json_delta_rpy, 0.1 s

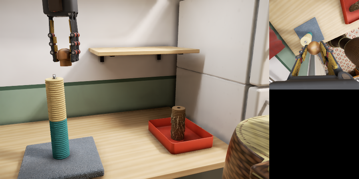R 524 451 384, -1 -1 -100, -46 -89 1, 47. Camera -212 513 445, 90 -36 -24, -38 -93 0

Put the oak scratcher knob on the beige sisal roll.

{"arm": {"position": {"x": 6.6, "y": 9.8, "z": -0.5}, "rotation": {"roll": 0.0, "pitch": 0.0, "yaw": 3.5}, "grip": 0.29}}
